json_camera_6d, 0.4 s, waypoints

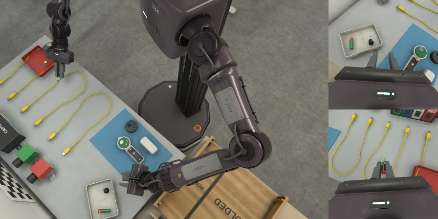R -480 -159 1227, -20 85 49, -95 -29 11, 13. L -163 279 1074, -66 15 73, 17 -92 35, 32. Base. Camera 2033, 1 -36 -93
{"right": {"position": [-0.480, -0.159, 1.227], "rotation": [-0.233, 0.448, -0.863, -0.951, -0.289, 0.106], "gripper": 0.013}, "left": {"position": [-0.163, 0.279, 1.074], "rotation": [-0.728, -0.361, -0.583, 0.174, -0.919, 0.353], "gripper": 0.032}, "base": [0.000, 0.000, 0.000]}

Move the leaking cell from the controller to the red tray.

{"right": {"position": [-0.591, -0.254, 1.280], "rotation": [-0.466, 0.331, -0.821, -0.790, -0.574, 0.217], "gripper": 0.000}, "left": {"position": [-0.208, 0.315, 1.073], "rotation": [-0.772, -0.114, -0.625, -0.152, -0.922, 0.356], "gripper": 0.032}, "base": [0.000, 0.000, 0.000]}
